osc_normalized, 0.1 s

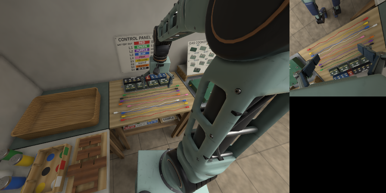R 428 60 268, 0 0 -100, 0 100 0, 138. Base. Camera -3 134 682, 65 0 -76, -1 -100 0

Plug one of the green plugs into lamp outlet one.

[0.000, 0.000, 0.000, 0.000, 0.000, 0.000, -1.00, 0.126, -0.070, 0.084]
